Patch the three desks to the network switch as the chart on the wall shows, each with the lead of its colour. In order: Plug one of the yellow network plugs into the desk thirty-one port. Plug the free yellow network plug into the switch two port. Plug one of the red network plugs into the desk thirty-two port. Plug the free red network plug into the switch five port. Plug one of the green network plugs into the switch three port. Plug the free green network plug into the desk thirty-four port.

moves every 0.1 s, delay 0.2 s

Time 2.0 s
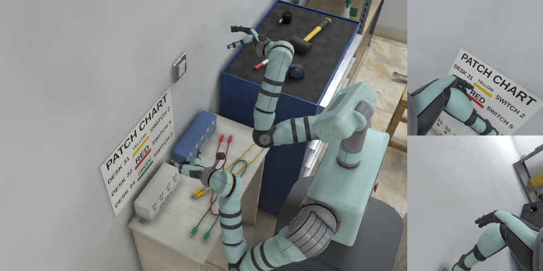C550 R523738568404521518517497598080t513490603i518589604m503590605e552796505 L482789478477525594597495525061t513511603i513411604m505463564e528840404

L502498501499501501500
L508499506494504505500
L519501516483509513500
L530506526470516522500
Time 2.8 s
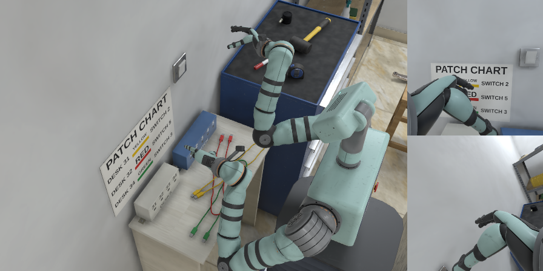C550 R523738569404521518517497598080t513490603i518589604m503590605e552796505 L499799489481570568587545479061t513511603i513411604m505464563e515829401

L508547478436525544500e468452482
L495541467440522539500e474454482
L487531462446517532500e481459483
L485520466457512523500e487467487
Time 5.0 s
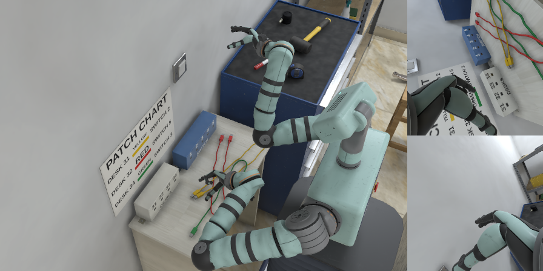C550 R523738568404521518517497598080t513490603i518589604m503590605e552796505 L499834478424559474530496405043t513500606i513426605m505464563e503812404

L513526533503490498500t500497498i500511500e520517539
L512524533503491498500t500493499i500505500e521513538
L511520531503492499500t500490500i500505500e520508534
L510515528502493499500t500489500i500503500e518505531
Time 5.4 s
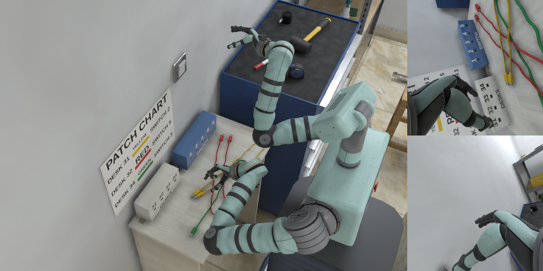C550 R523738569404521518517497598080t513490603i518589604m503590605e552796505 L503845491430562465543498410031t513494605i513438606m505464563e512821421

L508510523502494499500t500498500i500505499e515501526
L507507519502496499500t501487498i502515496m500500498
L505504513502498499500t500497500i499500500m500499500
L503502508i499497501
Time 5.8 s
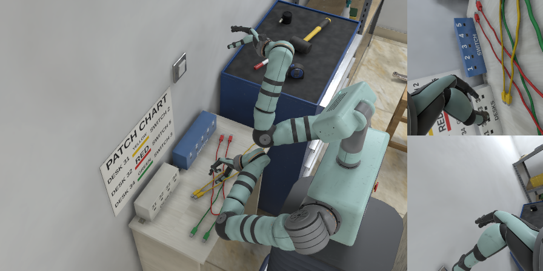C550 R523738569404521518517497598080t513490603i518589604m503590605e552796505 L507852503435564459553499415020t513485605i513443605m505464563e520823433

L502500504t499501501i499493502m500500501
L501499501500500500500i500497500
hold
hold
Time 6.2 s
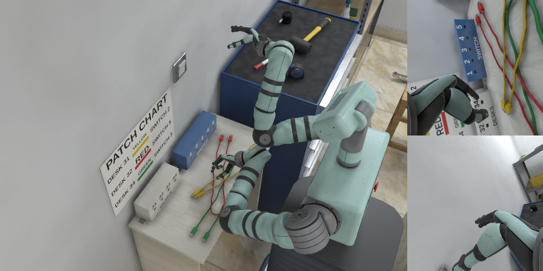C550 R523738569404521518517497598080t513490603i518589604m503590605e552796505 L508854506436565459554500416016t513481605i513442606m505463563e522822436

hold
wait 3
L500498498
hold
hold
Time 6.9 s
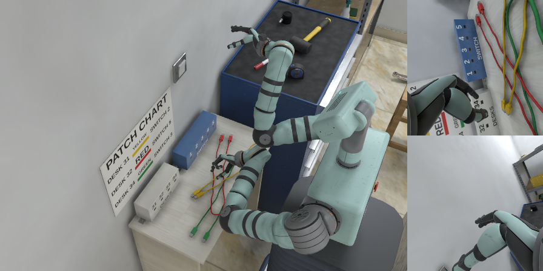C550 R523738569404521518517497598080t513490603i518589604m503590605e552796505 L508853506436565459554500416016t513481605i513442605m505463563e521822436

L501499499
hold
L500500499t500497499i500502500
L496507496t500494499i500503500
L492515493501499500500t501484496i501512497m500500498
L490522492t500498500i500501500m500500499
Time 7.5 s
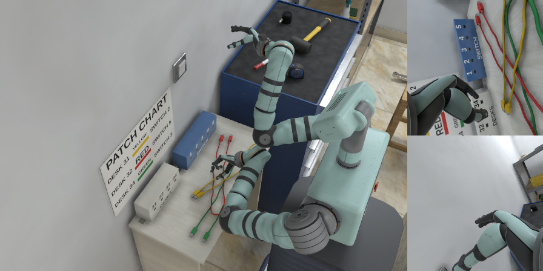C550 R523738569404521518517497598080t513490603i518589604m503590605e552796505 L508854506436565459554500416014t513479605i513442605m505463563e521822435

L489526491500499500500t501490497i501510497m500500499
L489526491500498500500t499507502i499495502m500500501e496499496
L491524492
L492520493
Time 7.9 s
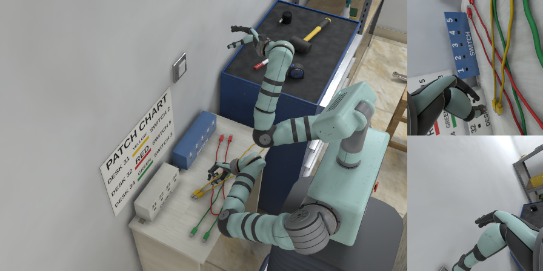C550 R523738569404521518517497598080t513490603i518589604m503590605e552796505 L502867502437565457556500417000t513470603i514450604m505464561e519823432

L493515494i500498500
L494510495
L494506495
L495503495
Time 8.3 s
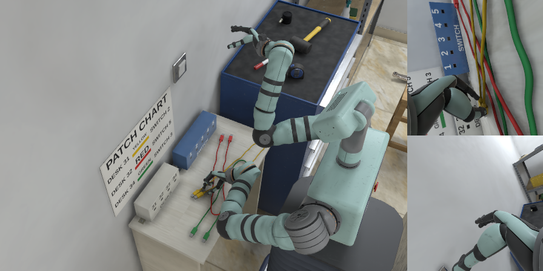C550 R523738569404521518517497598080t513490603i518589604m503590605e552796505 L499874500437565457557500418011t512477605i513445605m505463562e519823431

L495500496
L495499496
L496499496
L498499498
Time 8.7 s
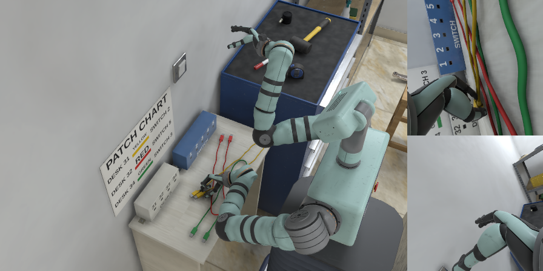C550 R523738569404521518517497598080t513490603i518589604m503590605e552796505 L496876498437565457556500417011t512477605i513445605m505463562e517823429

L499499499
hold
hold
hold
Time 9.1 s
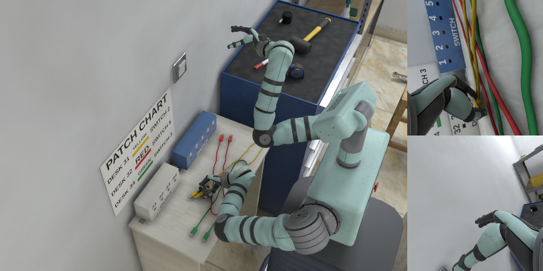C550 R523738569404521518517497598080t513490603i518589604m503590605e552796505 L495876497437565457556500417011t512477605i513445605m505463562e517823428

Li499499501
Lt501493499i500504500
Li500505500
Lt500494500i501507500
Lt500499500i500503500
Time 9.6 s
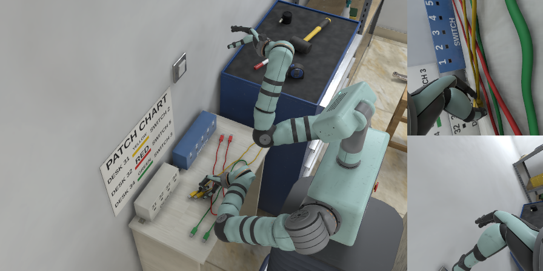C550 R523738569404521518517497598080t513490603i518589604m503590605e552796505 L495876497438565457556500417007t513474604i513446606m505463562e517823428

Lt500497499i501505498
Lt501492497i502509496m500500497
Lt501488496i502512496
Li501510496
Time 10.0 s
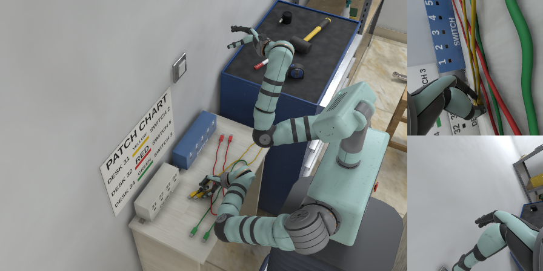C550 R523738569404521518517497598080t513490603i518589604m503590605e552796505 L495876497438565457556500417004t513473604i513449605m505463562e517823428

Lt501488496i501511496m500500497
hold
Lm500500497
hold
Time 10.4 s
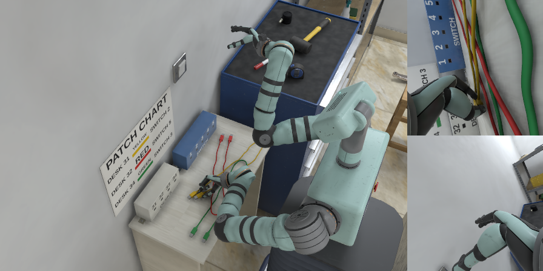C550 R523738569404521518517497598080t513490603i518589604m503590605e552796505 L495876497438565457556500417003t513472604i513450605m505463557e517823428

Lm500500497
L501492499500501500500
L500482498500504500500e490491494
L497477493500508500500m500499498e481485486
L494477487500513500500e475480476
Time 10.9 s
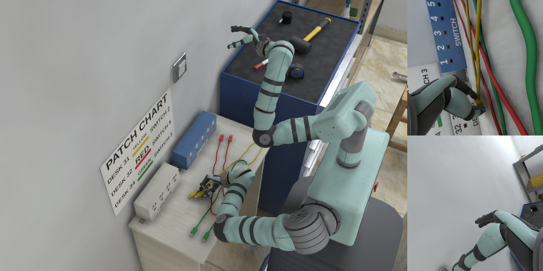C550 R523738569404521517517497598080t513490603i518589604m503590605e552796505 L495871497436566460552500415003t513472604i513449605m505463554e515821427

L491482481500516500500e473476469
L488488476500517500500
L486492474500517500500
L485495474500517499500
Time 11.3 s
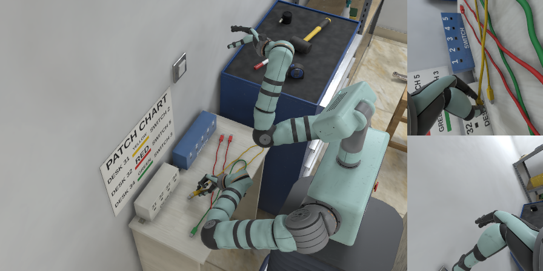C550 R523738568404521517517497598080t513490603i518589604m503590605e552796505 L490864489428566478530501405004t513472604i513449605m505462553e504811414

L485497474500517499500
L486497473499517500500e488469464
L485497473499518500500e491468465
L485497473500518499500e496471465
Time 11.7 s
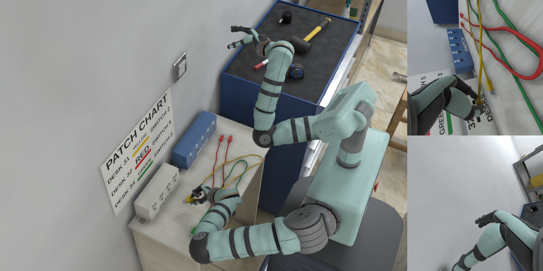C550 R523738568404521517517497598080t513490603i518589604m503590605e552796505 L484863479425566494508500400004t513472604i513449605m505462553e497799397

L485497474500517499500
L484497474500518499500
L483498476500518499500
L481499478500517499500
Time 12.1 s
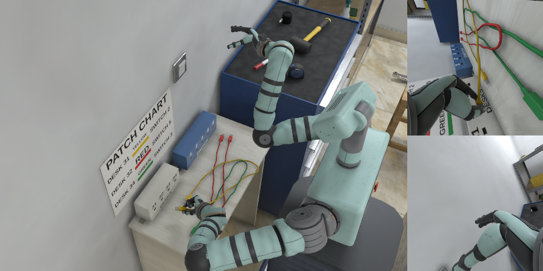C550 R523738568404521517517497598080t513490603i518589604m503590605e552796505 L477863469427566515480500402003t513472604i513449605m505462553e496787382

L480501485500516499500
L481503496500515500500
L482504504499512500500
L483504509499507500500
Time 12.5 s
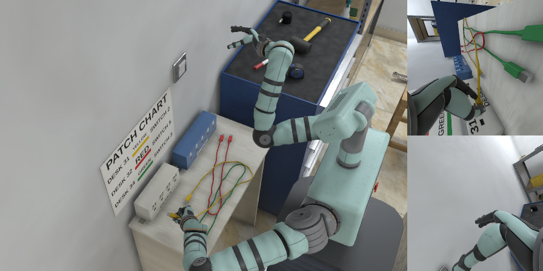C550 R523738568404521518517497598080t513490603i518589604m503590605e552796505 L468864464434567534455501411003t513471604i513449605m505462553e499788373

L486502510500503500500
L490499507
L495498504
hold
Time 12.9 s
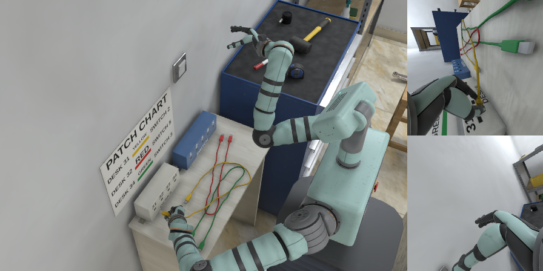C550 R523738568404521518517497598080t513490603i518589604m503590605e552796505 L462865467436567537451500413003t513471604i513449605m505462553e500793375

L500498500
hold
L501498501
hold
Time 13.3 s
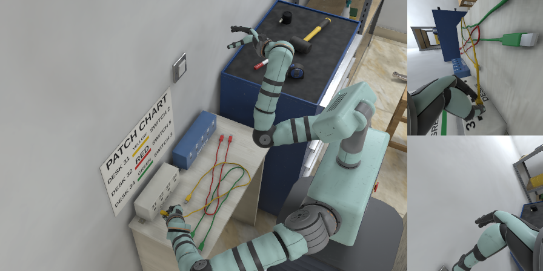C550 R523738568404521518517497598080t513490603i518589604m503590605e552796505 L461865467435567537451500413003t513471604i513449605m505462553e500794376

hold
hold
L502498500500501500500
hold
L499499502501498502500
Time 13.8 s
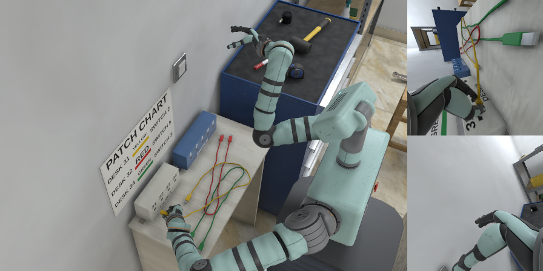C550 R523738568404521518517497598080t513490603i518589604m503590605e552796505 L461865468436567537450500413003t513471604i513449605m505462553e500794376

L497499503502496503500
L498498503501497502500
L499498502
L498498502500500501500
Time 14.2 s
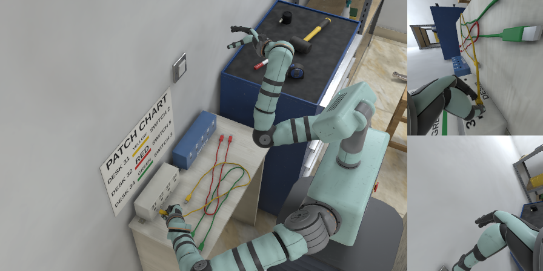C550 R523738568404521518517497598080t513490603i518589604m503590605e552796505 L460865468433565536454501411003t513471604i513449605m505462553e500795376

L498498502
L498498502
L497498502
L497498502
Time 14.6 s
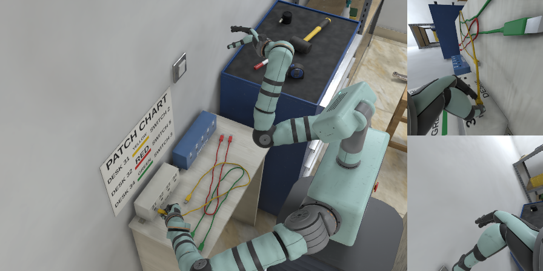C550 R523738568404521518517497598080t513490603i518589604m503590605e552796505 L458865469432564536454500411003t513471604i513449605m505462553e500795377

L498498502
hold
hold
hold
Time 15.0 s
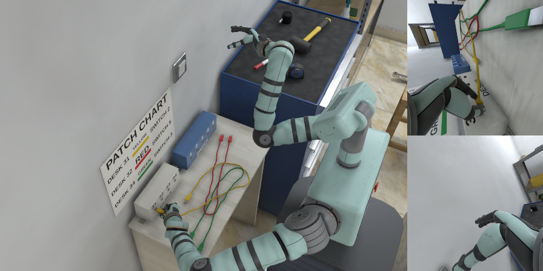C550 R523738568404521518517497598080t513490603i518589604m503590605e552796505 L457865470432564536454500411003t513471604i513449605m505462553e499796378

hold
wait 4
L498499501
L497499502
L497499502
